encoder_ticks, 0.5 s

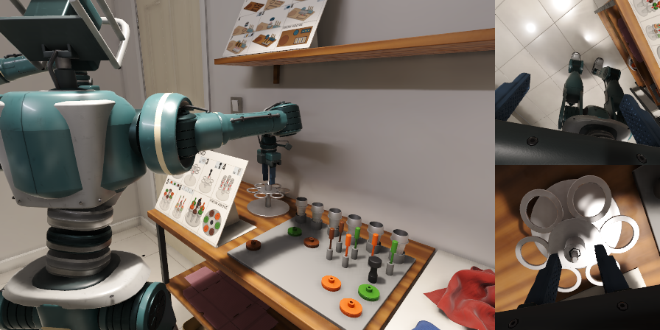R joints 95 55 -110 70 -83 76 -109, 533 -426 133, 1 -2 -100, -84 -54 0, 42. L joints 124 49 -86 122 125 -102 78, 309 170 389, 0 0 -100, 0 -100 0, 110. Torso joints 468. Base. Camera -552 -432 511, 96 8 -28, 8 -100 -1
3124,2673,798,2844,1104,2908,810,42,3454,2609,1066,3441,3468,889,2931,110,468,0,0,2048

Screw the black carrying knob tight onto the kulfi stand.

3183,2876,800,3031,1051,2960,861,46,3454,2609,1066,3440,3468,888,2930,110,468,0,0,2048
